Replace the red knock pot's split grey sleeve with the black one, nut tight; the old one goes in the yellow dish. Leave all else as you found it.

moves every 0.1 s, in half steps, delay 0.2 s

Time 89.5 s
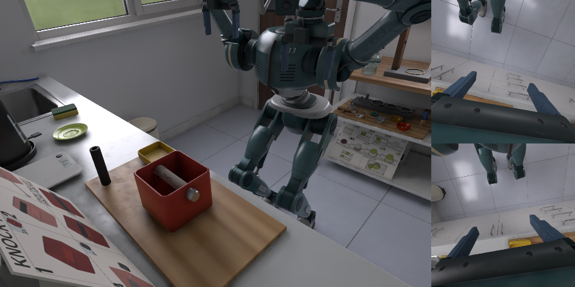C532 R502553499500600500573500432110e486518569 L555569436501600499573499432110e627531451

hold
B503501499
B513505497
B525509495
B537514493
B547517490
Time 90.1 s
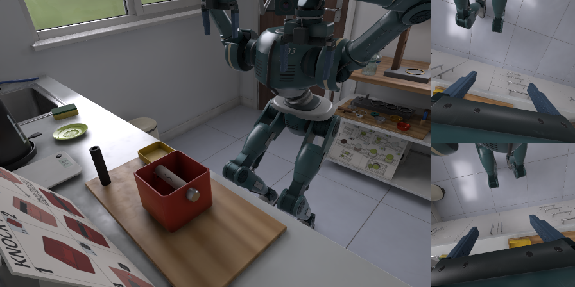C532 R500552496500600500573500431110e486518567 L554569433500600499573499432110e626531449

B555520488
B559521488
B560522488
B559521488
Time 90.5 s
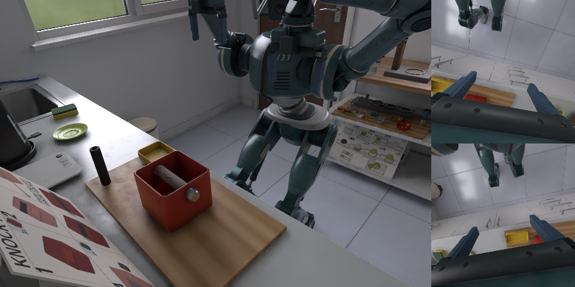C532 R490553478500600500571500429110e478518551 L541569413501600499571499430110e615531429

B554519489
B546517490
B537514492
B525509494
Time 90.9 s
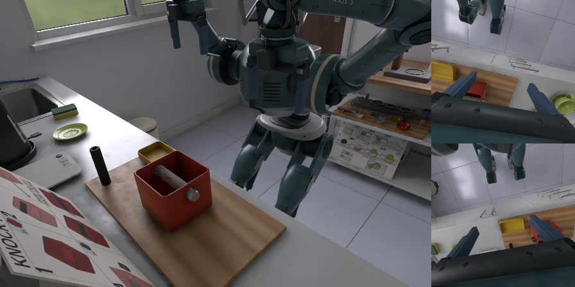C532 R478553459500600500568500427110e468518530 L528569392501600500569499427110e601531403

B513505497
hold
hold
hold
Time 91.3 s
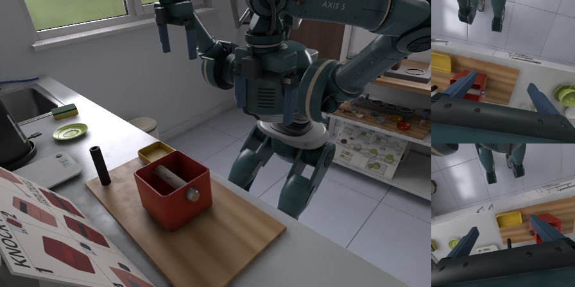C532 R472553449500600500567500426110e463518520 L520569381501600500567499426110e593531390

hold
hold
hold
R498504496500504496460 L504506494494504502460
R495512490501508490460 L507512484484510507460
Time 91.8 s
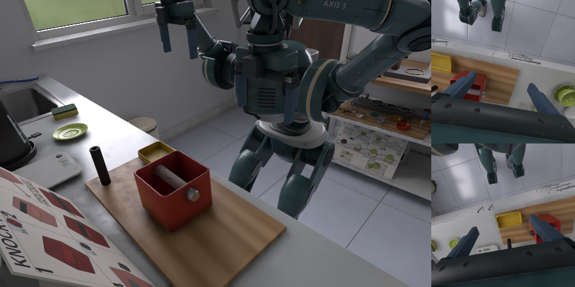C532 R472553449500600500567500426110e463518520 L520569382501600499567499426110e593531391

R493524478503516480460 L514524469471518512460
R492532470504524470460 L519534455459524517460
R488540463504530464464 L523540446451534523464
R485544457503534460500 L525542444446542525500
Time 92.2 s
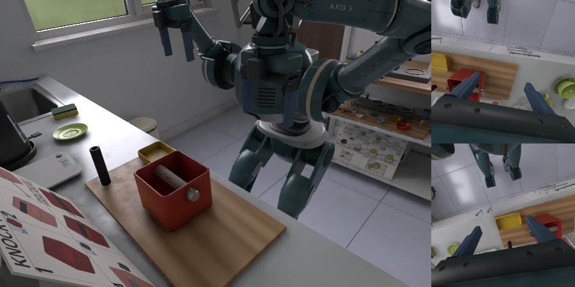C532 R471555447508600501562496422091e460520518 L522572378495599488562493422091e598533390

R485546453503536458500e460536474 L519540451447550525500
R483544453503536456500 L513536459451556525500
R483542453503536456500 L508534469455560525500
R483544451505536456500 L502532476457564525500
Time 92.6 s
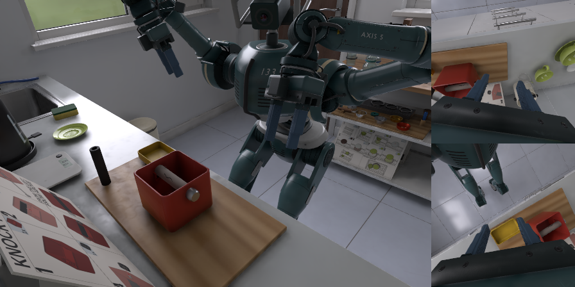C532 R468564438536593498538483409055e452527512 L527580367470586458540472413056e617551386

R483544451505536458500 L489530481457562525500
R481542451503536458500 L473530484456558527500e508680524
R479540451503536456500 L457530489450554529500e503650540
R479540449503536456500 L447526491446548529500
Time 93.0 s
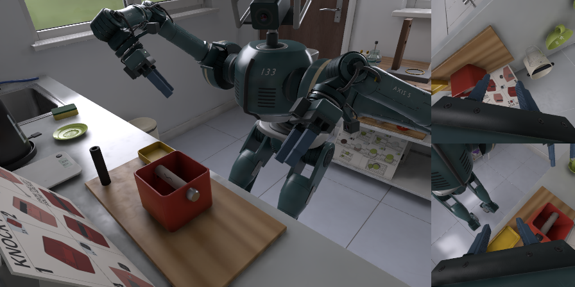C532 R465574428562577488507480402055e443537508 L527587362435563457507448415055e627591384

R479540449505536458500e471552492 L440522496443538524500
R477540449505538458500e474554494 L432520500441526516500
R475540449503538458500e474556496 L426516503436514508500
R475540451503536458500e474560498 L426512507436506502500e468502472
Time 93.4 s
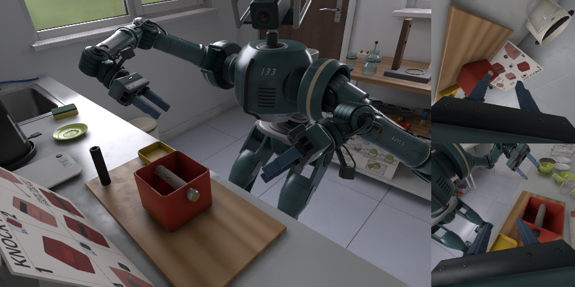C532 R460582417578555471475486404055e435549505 L516593360412532466493419441055e627615391

R475542451503536458500e476560498 L433516510446504501500e450528477
R477544451503536458500e480560499 L438520508460502501500
R481546457503534458500 L448526505476500500500
R488548463503532460500 L456530505488500501500
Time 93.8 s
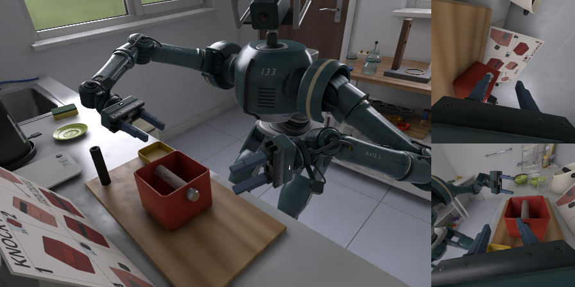C532 R455591406581531451448501415055e430562504 L501596362408513463494402482055e621617387

R494546470504530466500 L464532504496500500500
R496542476504526472500 L472528504
R497530484503518480500 L482520501
R499520490501510488500 L490512501
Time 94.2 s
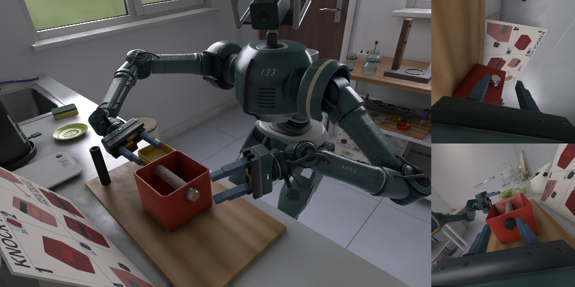C532 R452601398573510432432521430055e427575505 L491602363408508463494400494055e611627387

R500508496500504494500 L496506500
hold
hold
L500500500
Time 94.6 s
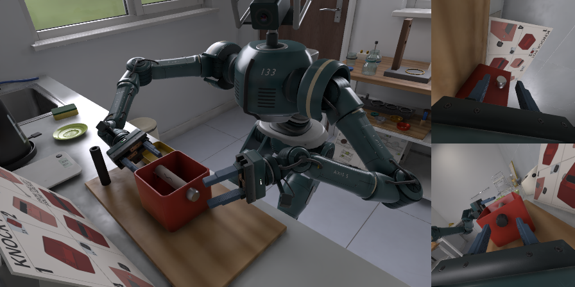C532 R452606396568503426429529436055e426581506 L488605363408508462494400494055e608630388

hold
R500500500502500498500 L496502500
R502498498506502494500 L492502501
R508498496509502489500 L484504501
R513498491515500485500 L476504500
R515500487517500483500 L470504496
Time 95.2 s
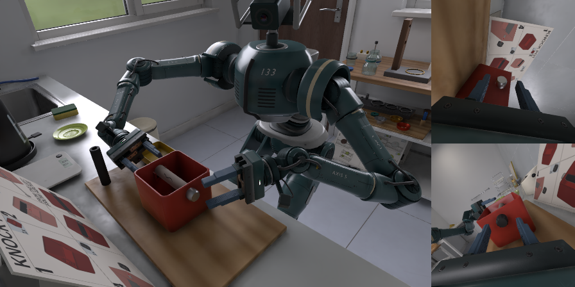C532 R452606396567502426429531437055e426581506 L488605363408508462494400494055e607631388

R517498483515500483500e507490484 L469504492
R515500485511500487461e507490484 L476502494500500500460
R509500489507502492500 L486502495500500500460
R506502494 L492502497500500500460
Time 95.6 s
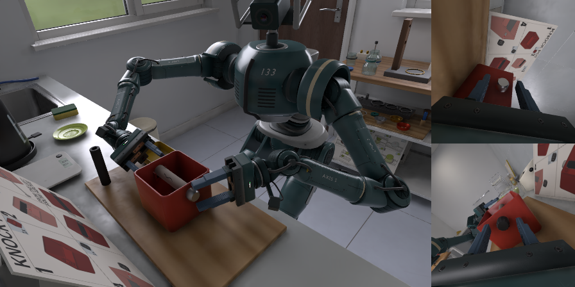C532 R455605393567503426434547442055e427579504 L481606363408508462494400494055e600634387

L496500498500500500468
hold
hold
hold
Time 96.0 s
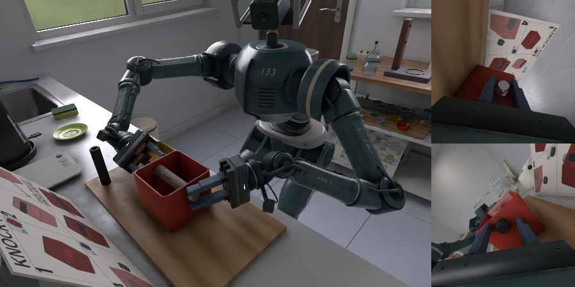C532 R456606391567503425435551444055e427579502 L479607362408508462494400494028e598634386

hold
hold
hold
R500498500491498511500
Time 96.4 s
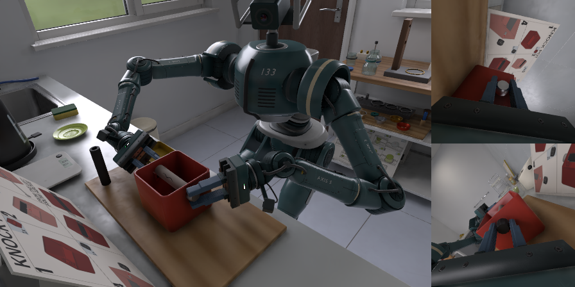C532 R456606391567503425435551444027e427579502 L479606362408508462494400494026e598634386

R500498500478498525500 L500502500504500494500
R500498500457498547500 L498506500524500472500
R500498500442498562500e496520506 L500510502549500449500e458426437
R500498500436496570500 L502510504560502436500e428422436
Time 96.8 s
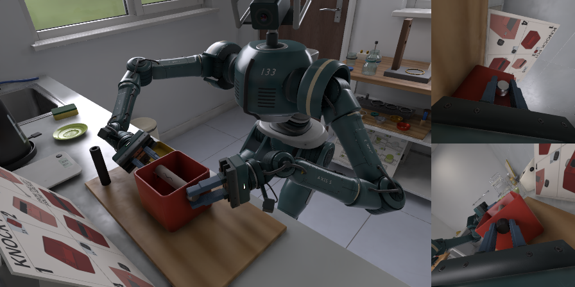C532 R456606391567503426431541440027e427580502 L479607362408509462493400494026e597634386

R500498502436496570500 L504510506560502434500
R500500502436496570500 L504508508558500436500
R500500502436496572500 L504506508558500434500
R500500500436496572500e500522500 L505504510558502434500
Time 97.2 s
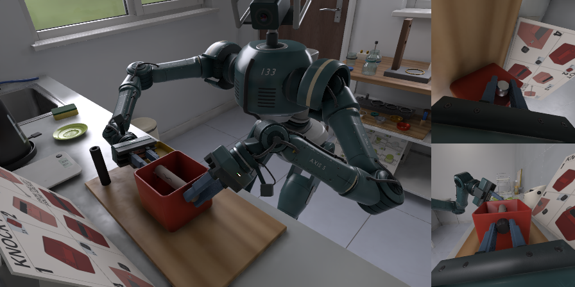C532 R456605391566503425428476435027e426585504 L480608362423559476454422458026e584618373

R500500500440496566500e502530502 L505502510554502440500e415422489
R500500500463496542500 L503498508534500464500e455440493
R502500500493498510515 L500496504507500492500
R502500500528500472500 L496498498478500525500
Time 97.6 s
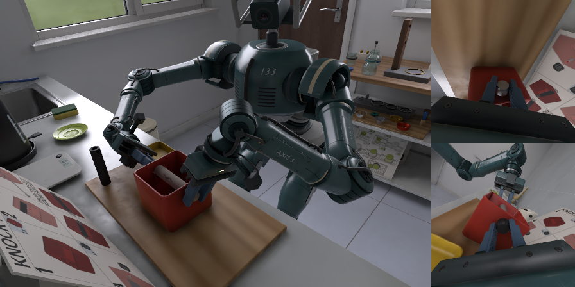C532 R456605391566502425456420460027e426591506 L481610363460591509428475435026e563603369

R502500500556500440500 L494498494453500553500
R502500500571502425500 L494496492444498566500
R502500500573502421500 L494494492442500568500
R500502500571502421500e501470492 L496494492442500566500
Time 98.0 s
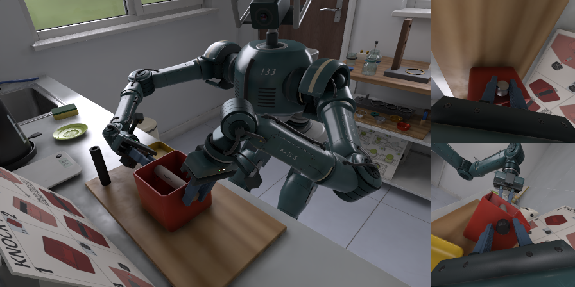C532 R456605391567502426450427453042e426590505 L481610363454589503430466437026e570605369

R498502500571502421500 L496492494440498566500
R498500500571504423500 L498490494442498564500
R498500502566504428479e503468492 L500490496446500560500
R500500502541502453500 L502494498464500538500
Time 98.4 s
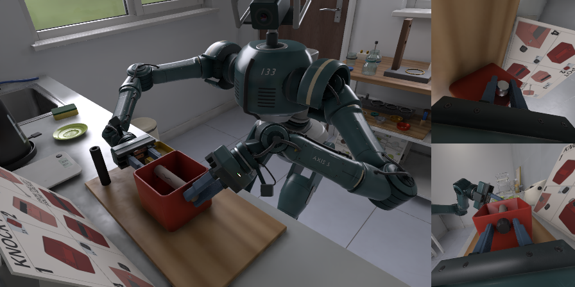C532 R456605391567502426426506433042e426584504 L479608362415543469466411469026e593616374

R502500498513500487500 L502498500489500513500
R502500498476498528500 L498504498519500479500
R502500498446498562500 L500508500543500453500
R504500500429496579500 L502510502556500440500e441428450
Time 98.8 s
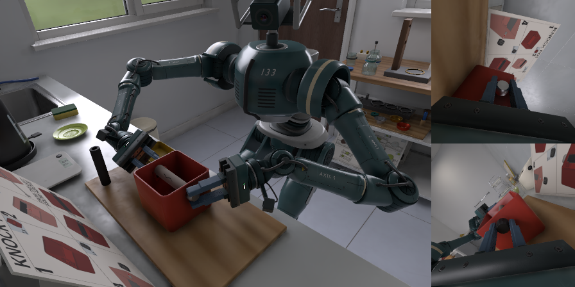C532 R456605392567502426435550443027e427580503 L479607362408509462493400494026e600627381

R504500500423496585493 L504510504560500436500e413446459
R502500500423496585504 L504508506560500436500
R502500500423496585500e500530504 L504506508560500434500
R502500500423496585500 L505504510560500434500e385448487
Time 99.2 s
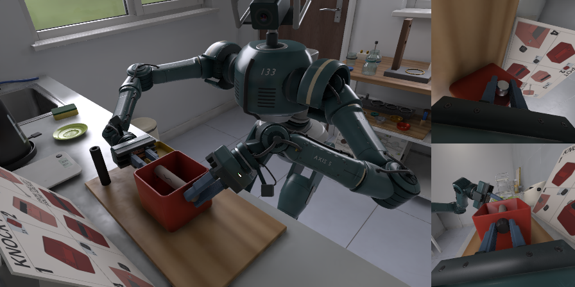C532 R456606391566502425426484434027e426586505 L480608362421556474456420460026e589612371

R502498502427496583500e502542504 L505502510558502438500e389448495
R502500500450496557500 L501500508539500457500e424462501
R500498500481498523515e504518498 Le474478500
R504500500523498479500e502506500 L496500500483500519500
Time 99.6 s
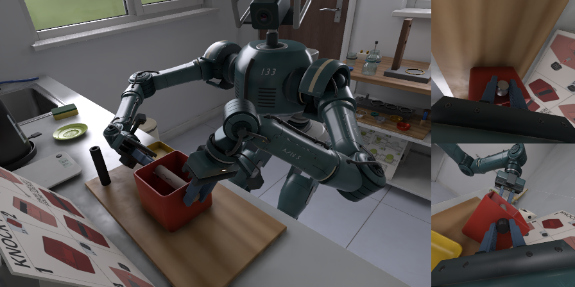C532 R456606391566502425461416463027e426595506 L481610363458590508429473435026e566601368

R500500500556500440500 L494500496457500549500
R500500500573502421500 L494498494444498564500
R500500500577504417500 L494494492442500566500
R498502500577504415500e498466498 L494494492442500566500
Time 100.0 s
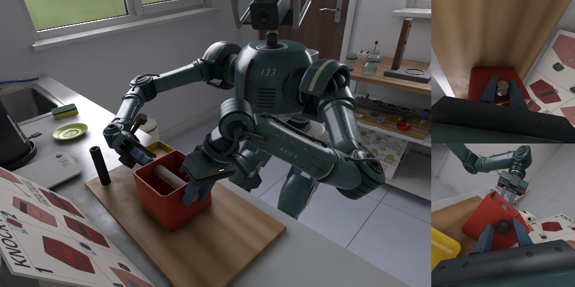C532 R456605391567502426453424455042e426596506 L481609363450587500432461438026e571602368

R500500500577502415500 L496494492442498566500
R500500500573502421500 L498492496444500562500
R498502500568502428500 L498492496449500555500
R498502502554502440480e500476496 L500494498459500545500
